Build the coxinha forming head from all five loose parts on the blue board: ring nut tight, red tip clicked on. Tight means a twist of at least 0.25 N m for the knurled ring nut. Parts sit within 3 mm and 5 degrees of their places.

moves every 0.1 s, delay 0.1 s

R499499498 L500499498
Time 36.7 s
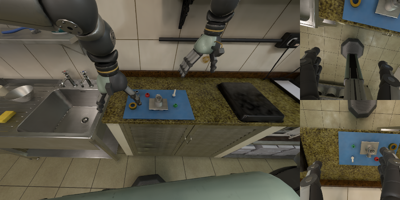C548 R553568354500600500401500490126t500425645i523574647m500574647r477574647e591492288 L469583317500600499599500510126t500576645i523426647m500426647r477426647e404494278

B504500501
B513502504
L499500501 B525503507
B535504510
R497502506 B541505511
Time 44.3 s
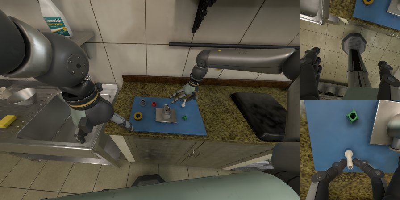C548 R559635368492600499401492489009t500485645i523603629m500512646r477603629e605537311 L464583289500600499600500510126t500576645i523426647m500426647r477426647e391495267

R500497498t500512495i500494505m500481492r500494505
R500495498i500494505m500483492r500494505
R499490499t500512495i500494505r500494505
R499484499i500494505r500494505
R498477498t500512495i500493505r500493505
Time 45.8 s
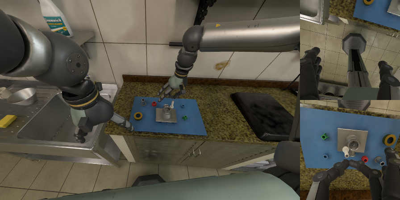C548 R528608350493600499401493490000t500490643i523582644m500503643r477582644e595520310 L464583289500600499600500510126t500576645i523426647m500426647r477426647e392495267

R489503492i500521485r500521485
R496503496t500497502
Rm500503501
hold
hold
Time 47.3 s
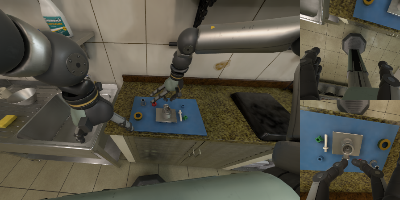C548 R526610348492600498402492480010t500485645i523603629m500513647r477603629e594521311 L464582289500600499600500510126t500576645i523426647m500426647r477426647e391495267

R517512500499463499500
R518513500499458499500e498498500
R517513500500456499500e496496500
R516513500500454499500e495496501
R515513500500454499500e494498502
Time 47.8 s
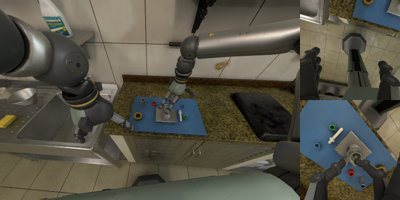C548 R535618348498600493444493417018t500481645i523603629m500517647r477603629e594520311 L464583289500600499599500510126t500576645i523426647m500426647r477426647e391495267

R514512500500455499500e493496501
R515512500500454498500e496502503
R514511500501453498500e501507503
R514512499501454499500e503507502
R513512499501455499500e506509502
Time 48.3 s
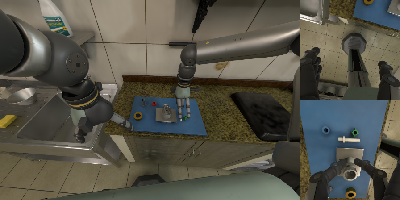C548 R543624349505600495525494403018t500481645i523603629m500517647r477603629e594521311 L464582289500600499600500510126t500576645i523426647m500426647r477426647e391495266

R513512499501454499500
R512513499501454499500e509511500
R511512499501454499500e510511499
R510513498501454499500e511512499
R509514499501457500500e512514499
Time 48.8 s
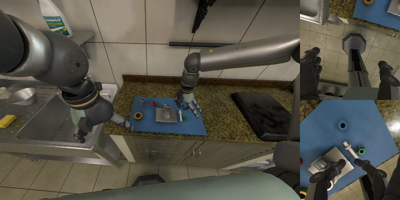C548 R550632349508600503589494455018t500481645i523603629m500517647r477603629e599526311 L464582289500600499600500510126t500576645i523426647m500426647r477426647e391495266

R506516498501465500500e510514500
R503517498501475500500e507516502
R501515499501487500500e505517503
R500511499500496500500e501515504
R499506499
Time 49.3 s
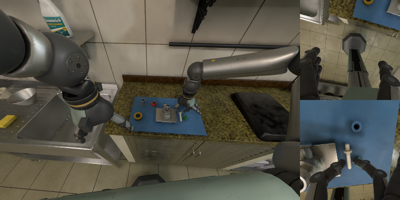C548 R551640349506600506600495493018t500481645i523603629m500517647r477603629e603534311 L464583289500600499600500510126t500576645i523426647m500426647r477426647e391495267

R499501499
hold
hold
hold
hold
R500505500
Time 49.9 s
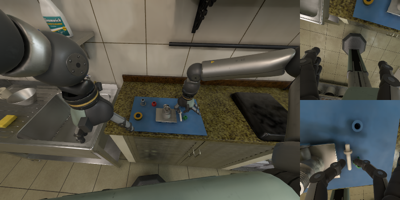C548 R551641349506600506600495492018t500481645i523603629m500517647r477603629e604535311 L464582289500600499600500510126t500576645i523426647m500426647r477426647e391495267

R499511500
R499513500
R500511500
R500510499
R500508499501499500500
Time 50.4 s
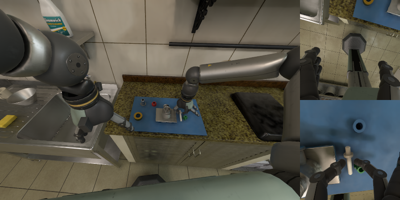C548 R551646350506600506600495492018t500481645i523603629m500517647r477603629e603538313 L464582289500600499599500510126t500576645i523426647m500426647r477426647e391495266

R499507499
R500506498e498509503
R500503499e500508502
hold
hold
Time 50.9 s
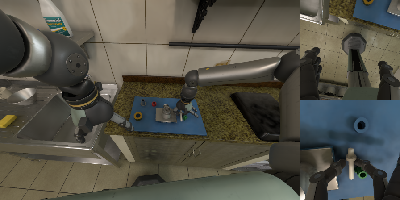C548 R551650350505600507600495493017t500482645i523603629m500517647r477603629e603541314 L464583289500600499599500510126t500576645i523426647m500426647r477426647e391495267

hold
R500500499t500503500m500496500
R501500499t500504500m500495500
Rt500504500m500495500
Rt500502500m500497499
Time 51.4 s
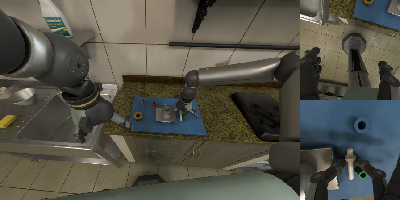C548 R551650350505600507600495493012t500484645i523603629m500513647r477603629e603541313 L464583289500600499600500510126t500576645i523426647m500426647r477426647e391495267

Rt500506498i500497502m500492497r500497502
Rt500509496i500494505m500487494r500494505
Rt500511495i500494505m500485493r500494505
R500499498i500494505m500486494r500494505
R500496498t500510496i500494505r500494505
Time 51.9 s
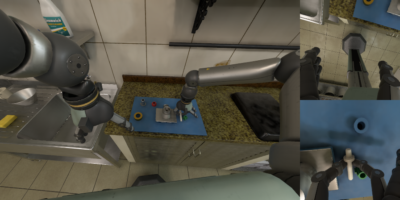C548 R551650350505600507600495493007t500486644i523597634m500510646r477597634e603541313 L464583289500600499600500510126t500576645i523426647m500426647r477426647e391495267

R499492499i500493505r500493505
R499490499i500493504r500493504
R500489499i500493504r500493504
R500485499i500493504r500493504
R499481499t500509497i500493504r500493504
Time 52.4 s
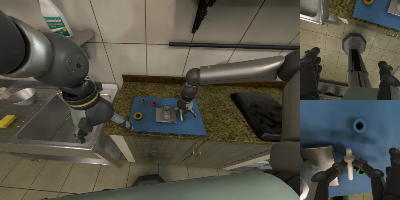C548 R551646350505600507600495493007t500486644i523587640m500510646r477587640e604539312 L464583289500600499600500510126t500576645i523426647m500426647r477426647e391495267

R499478499i500493504r500493504
R499478499
R499483499
R500487499
R500493499
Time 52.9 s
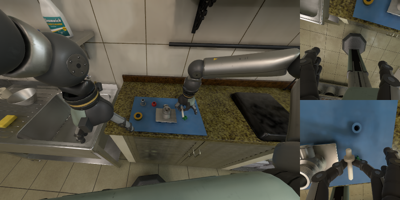C548 R551636350506600507600495493007t500486644i523580644m500510646r477580645e605534310 L464583289500600499600500510126t500576645i523426647m500426647r477426647e391495267

hold
hold
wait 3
R500500498
hold
hold
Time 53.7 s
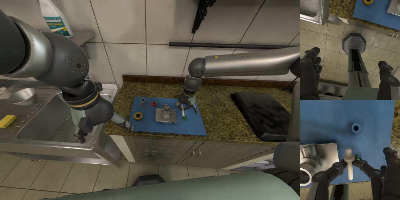C548 R551635350506600507600495493007t500486644i523580645m500510646r477580645e605534310 L464583289500600499600500510126t500576645i523426647m500426647r477426647e391495267

hold
R500491499499502500500
R499484499496505501500
R494478500487513503500e485490506
R488477500477523505500e473487512
R483479501472529509500e472495515
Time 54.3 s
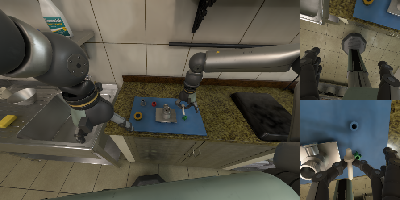C547 R550628350503600493598496480007t500486644i523580645m500510646r477580645e600530312 L464583289500600499600500510126t500576645i523426647m500426647r477426647e391495267

R479485500472530512500e478502513
R479490498473530516500e491514510
R478493497475530519500
R476496495478531522500
R476498495481530523500
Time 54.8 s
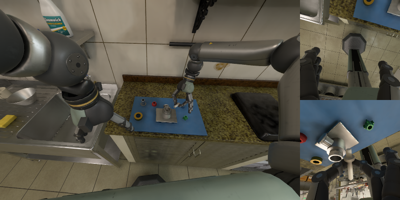C548 R538621349461580455573497432007t500486644i523580645m500510646r477580645e601540314 L465582288500600499599500510126t500576645i523426647m500426647r477426647e392495266

R477499494484526522500
R478499495488522519500
R482499496493516514500
R488499497497510509500
R493498498499505505500
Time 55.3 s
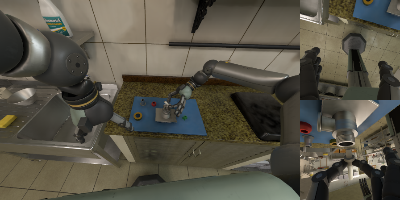C548 R525620348423551462542497409007t500486644i523580645m500510646r477580645e616560305 L464582289500600499600500510126t500576645i523426647m500426647r477426647e391495266

hold
hold
hold
R499504499
R498509499
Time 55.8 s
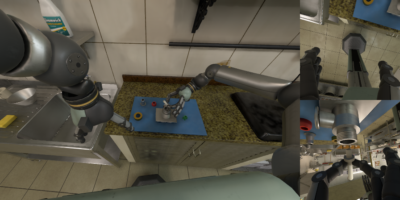C548 R525620348420549464540498408007t500486644i523580645m500510646r477580645e617562304 L464582289500600499599500510126t500576645i523426647m500426647r477426647e391495266

R498511499
R499510499
R500510498
R500509498
R499508498
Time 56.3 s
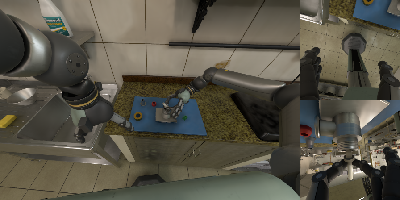C548 R525626348420548464540498408007t500486644i523580645m500510646r477580645e616564305 L464582289500600499600500510126t500576645i523426647m500426647r477426647e391495266

R499507499
R499504499
hold
hold
Rt500507497i500499500m500490496r500499500
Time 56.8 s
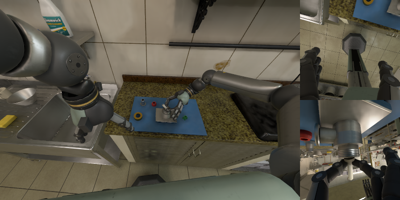C548 R524628348420548464540498408007t500486644i523580645m500510646r477580645e616565305 L464582289500600499600500510126t500576645i523426647m500426647r477426647e391495266

Rt500502499m500496499
Rt500499500i500501500m500501500r500501500
Ri500501500r500501500
Rt500499500
R500499498501500499500t500499500m500500499
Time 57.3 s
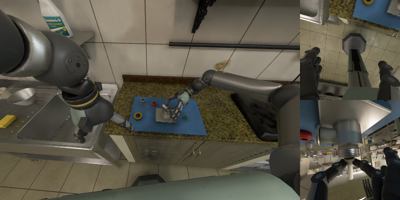C548 R524628348420548464540498408010t500485644i523580645m500512646r477580645e616565305 L464582289500600499600500510126t500576645i523426647m500426647r477426647e391495266

R499498498501500497500t500497500m500503500
R499496498502500495500t500492500i500507496m500508500r500507496
R498494499504500491500t500489500i500513493m500512500r500513493
R498492499505500487500t500490500i500517489m500511500r500517489
R498490498506500484500i500515489r500515489
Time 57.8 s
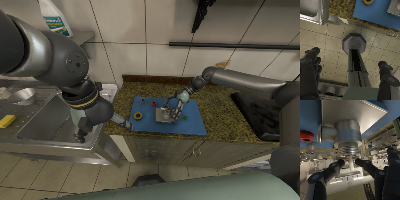C548 R524627348427560467539498408029t500476645i523591638m500522646r477591638e616560305 L464582289500600499599500510126t500576645i523426647m500426647r477426647e391495266

R498490498506500483500i500509493r500509493
R497489498506500483500i500507495r500507495
R497490498506500483500
R496491498507500483500i500502498r500502498
R494492497507500483500
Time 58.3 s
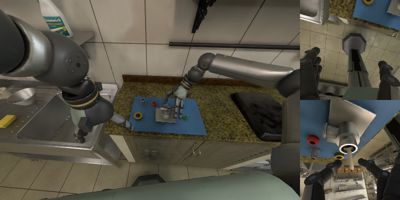C548 R524623348450583476538497408036t500472645i523601630m500526646r477601630e611550309 L464582289500600499600500510126t500576645i523426647m500426647r477426647e391495266

R493492496506500483500i500502498r500502498
R493492496506500483500e473476514
R493492497506500483500e470470513
R493491497506500483500e466467512
R493491496506500483500i500503497r500503497e463466510
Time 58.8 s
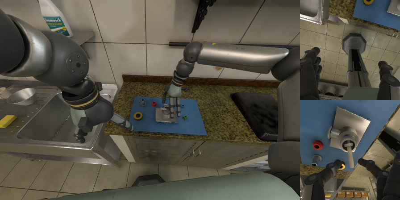C548 R521619347479597487536495407036t500472645i523601631m500526646r477601631e598536315 L464583289500600499599500510126t500576645i523426647m500426647r477426647e391495266

R494492497506500483500e460467508
R494493497506500483500e456468506
R493493497506500483500e453469503
R493493496506500483500e450471501
R494492496506500483500e447473498
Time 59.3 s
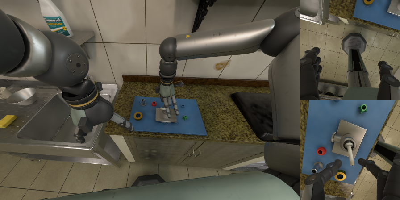C548 R519616346511599498535494406036t500472645i523600631m500526646r477600631e575519318 L464582289500600499600500510126t500576645i523426647m500426647r477426647e391495266

R494492496506500483500e445476495
R494493497506500484500e444480492
R495494497505500486500e448483489
R496496497504500488500e456487488
R498497498503500492500e467492491
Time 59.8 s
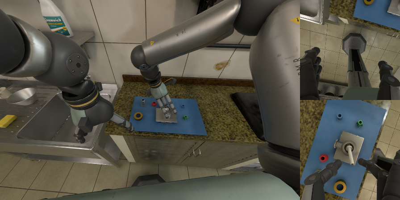C548 R517613345538592507533494406036t500472645i523600631m500526646r477600631e548508313 L465582289500600499600500510126t500576645i523426647m500426647r477426647e392495267

R500498499501500495500
R501499499e490498497
hold
hold
hold
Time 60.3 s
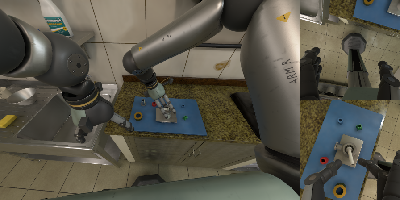C548 R517613345542590508532493406036t500472645i523600631m500526646r477600631e543507311 L464583289500600499599500510126t500576645i523426647m500426647r477426647e392495267

hold
hold
hold
R502499499
hold
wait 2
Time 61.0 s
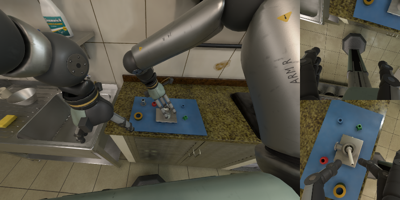C548 R517613345542590508532493406036t500472645i523600631m500526646r477600631e543507311 L464583289500600499600500510126t500576645i523426647m500426647r477426647e392495267

R501503498501499498500t500501500i500502498m500499500r500502498
R501508497502497496500t500504500m500496500
R501514495503495494500
R501517494504494493500t500504500m500496500
R501516495503496494500m500496499
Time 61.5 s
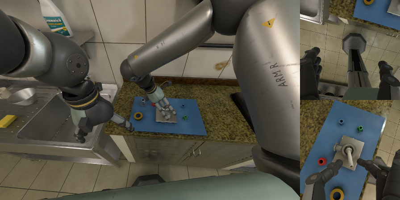C548 R517618344548586514538494408029t500476645i523600632m500522646r477600632e537510312 L465583289500600499600500510126t500576645i523426647m500426647r477426647e392495267

R501513497502498496500t500500501m500500501
R501511499t500502500m500498500
R502510499t500507498i500501499m500491497r500501499
R502509499t500502499i500503497m500498499r500503497
R501507499t500499500i500504496m500502501r500504496
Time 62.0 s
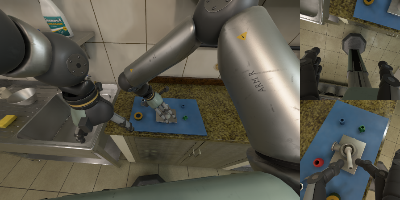C548 R517624343551584517539494408019t500480644i523599632m500516644r477599633e533514313 L465583289500600499599500510126t500576645i523426647m500426647r477426647e392495267

R501504498i500504496r500504496
Rt500498501i500503498
hold
R501499499i500504496
Rt500501500i500502498m500499500r500504497
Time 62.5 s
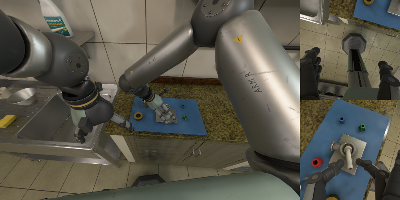C548 R517626343551584517539494408026t500477645i523601630m500521647r477599632e533515314 L465583289500600499600500510126t500576645i523426647m500426647r477426647e392495267

R501499499500499500500t500505500m500495500
Rt500508500
R501499499t500505500m500495500
R501499499500500501500t500505500m500495500
Rt500505500m500495500
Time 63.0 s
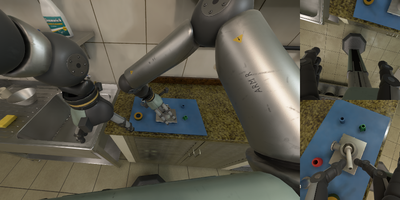C548 R517626343551585517540494409014t500483645i523603629m500515647r477602629e533515314 L465583289500600499599500510126t500576645i523426647m500426647r477426647e392495267

Rt500502499m500497499
Rt500507498i500496503m500489496r500497502
R501500499t500512495i500494505m500481491r500494505
Rt500513494i500494505m500481491r500494505
R501499499t500514494i500494505m500481491r500494505
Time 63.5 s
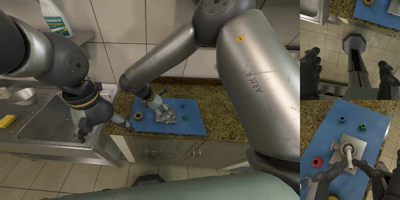C548 R517626343550585517540494409006t500487644i523598633m500511646r477598633e533515314 L465583289500600499599500510126t500576645i523426647m500426647r477426647e392495267

R500496498i500494505r500494505
R499492498i500493505r500493505
R499489498i500493504m500480490r500493504
R500486498i500493504r500494504
R502481499t500514494i500493504m500479490r500494504e501488492
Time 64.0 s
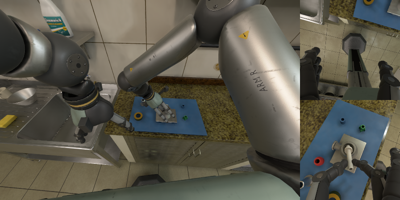C548 R516621343550585517540494409006t500487644i523588640m500511646r477588640e534512312 L465583289500600499600500510126t500576645i523426647m500426647r477426647e392495267

R503478500i500493504r500493504e500483487
R503480499i500493504r500496502e498484487
R502485499e498488490
Ri500496502r500498501e498494495
R502498500
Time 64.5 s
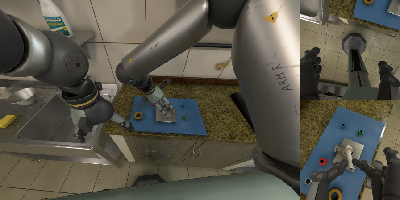C547 R517613343550585517540494409006t500487644i523580645m500511646r477583643e534504307 L465582289500600499599500510126t500576645i523426647m500426647r477426647e392495267

hold
hold
R501499498
hold
hold
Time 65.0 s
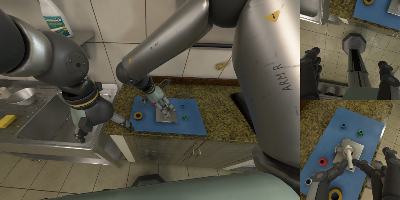C548 R517613343550585517540494409006t500487644i523579645m500511646r477581644e534504306 L465583289500600499599500510126t500576645i523426647m500426647r477426647e392495267

R502499498
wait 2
R501499499
hold
R502499499500500501500
R504498500499500503500
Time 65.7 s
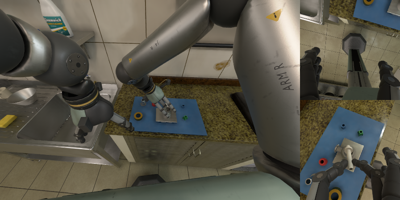C548 R517613343550585517540494409006t500487644i523579645m500511646r477581644e534504306 L465583289500600499599500510126t500576645i523426647m500426647r477426647e392495267

R507496502496500507500
R510495504494500512500
R512495504493500515500
R512495504492500517500
R511496504492500517500e556509508
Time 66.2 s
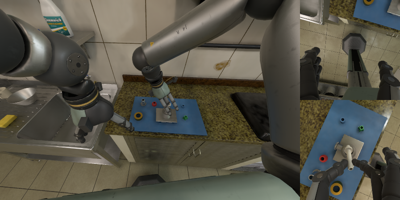C548 R521611345530595507542493409006t500487644i523578645m500511646r477581644e555502308 L465583289500600499599500510126t500576645i523426647m500426647r477426647e392495267

R510496504492500517500e555514508
R509497503492500516500e550516505
R508497503492500517500e548521504
R508499503492500517500e544523502
R509500503492500516500e538521500
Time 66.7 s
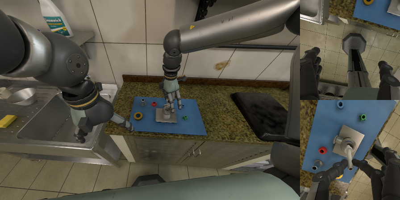C548 R524610347499600492544493410006t500487644i523578645m500511646r477581644e583511310 L464583289500600499599500510126t500576645i523426647m500426647r477426647e391495266

R507501502492500515500
R505502501493500513500
R503502501495500510500
R501502499497500506500
R500501499499500503500
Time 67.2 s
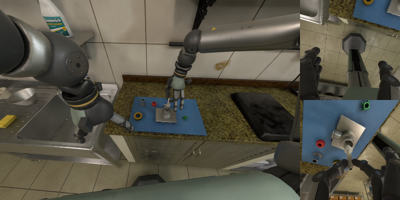C548 R526611348478596481545493411006t500487644i523578645m500511646r477581644e594519309 L464583289500600499599500510126t500576645i523426647m500426647r477426647e391495266

hold
hold
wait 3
R499500499
hold
R499499499
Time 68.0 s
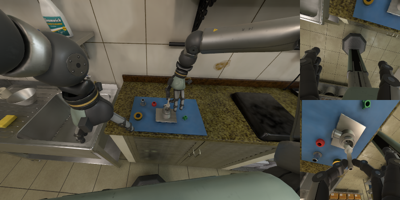C548 R526611349477596481545493411006t500487644i523578645m500511646r477581644e595519310 L464583289500600499600500510126t500576645i523426647m500426647r477426647e391495267

hold
hold
R501506498499500501500
R501512497
R501517498
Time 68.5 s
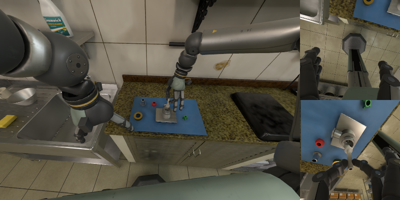C548 R526614348477595480545493411006t500487644i523578645m500511646r477581644e595521310 L464583289500600499600500510126t500576645i523426647m500426647r477426647e391495267

R500518499500500501500
R500515498
R500511498
R500509498
R500510498
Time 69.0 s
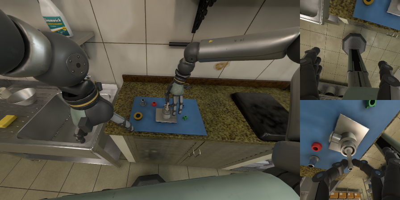C548 R526621348476595480546493411006t500487644i523578645m500511646r477581644e596525312 L464583289500600499599500510126t500576645i523426647m500426647r477426647e391495266

R500509499e499510505
R500508499e500512505
Re500508503
hold
hold
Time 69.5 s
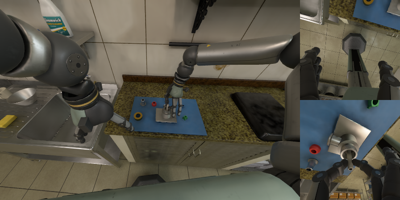C548 R526624348476595480546493411006t500488644i523578645m500511646r477581644e596529313 L464582289500600499600500510126t500576645i523426647m500426647r477426647e391495267

hold
Rt500511496m500484493r500499500
Rt500504499m500494498
R500499499500499499500t500499500m500501500r500501500
R500498499r500501500
R500493499500499500500t500499500
R501486498t500499500m500500499
